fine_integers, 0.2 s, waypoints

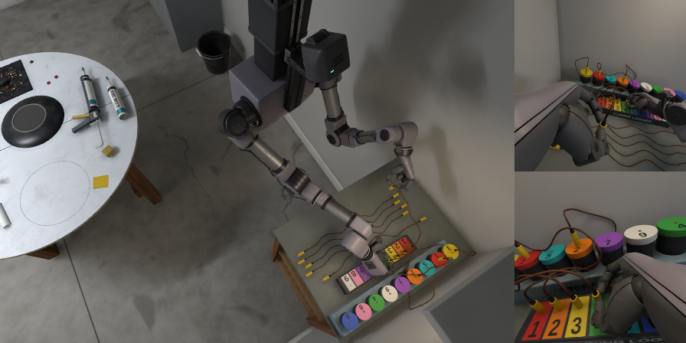R 768 -13 52, 23 71 -67, 91 -40 -11, 0, tips 16 36 108, 22 57 109, 5 45 63, -12 43 56, -28 40 50. L 562 146 206, 8 -70 -70, -96 -23 12, 0, tips 16 -36 109, 22 -56 110, 5 -45 63, -12 -43 56, -28 -40 51. Base. Camera 563 -517 1367, -30 23 -92, 62 79 -1
76847,-1266,5203,-21025,-12977,-8355,0,1592,3583,10847,2173,5653,10949,500,4474,6279,-1178,4303,5601,-2770,3992,5037,56181,14627,20605,19848,-14812,7101,3,1572,-3554,10910,2171,-5641,10954,500,-4473,6255,-1180,-4311,5559,-2773,-4006,5079,0,0,0

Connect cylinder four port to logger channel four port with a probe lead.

76498,-1139,4240,-21031,-12933,-8191,48,2077,6128,9175,1974,3323,9097,500,4476,6271,-1163,4247,5570,-2742,3972,5103,56015,14617,20556,19848,-14803,7087,0,1737,-4403,10509,2075,-4869,10529,500,-4476,6247,-1161,-4320,5561,-2737,-3950,5120,-17,0,-1
